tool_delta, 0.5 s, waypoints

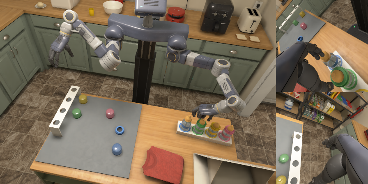R -369 708 876, 0 100 0, -58 0 -82, 96, tips 15 -12 123, 21 106 124, 4 106 125, -13 107 122, -28 104 102. L 443 929 685, 0 100 0, 91 0 -42, 69, tips 15 -5 124, 24 -88 125, 6 -88 125, -10 -40 66, -22 -40 58. Base. Camera 1113, 5 73 68, 100 -7 0

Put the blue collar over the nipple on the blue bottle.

R500500500500500500500 L420332489500500447501i500500500m500500500r500500500l501501502 B500500500
